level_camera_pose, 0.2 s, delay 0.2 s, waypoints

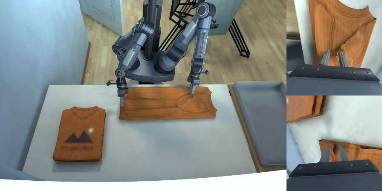R -108 1093 640, 2 81 -58, -2 58 81, 30. L 397 1091 760, 1 91 -41, 3 -41 -91, 30. Base. Camera 1132, 3 84 55, 100 -3 0
R473773410502581442498558581030 L599773440501591459503459409030 B500500500

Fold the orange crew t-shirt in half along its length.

R471764411501590456497544590032 L597764442500596473503473404034
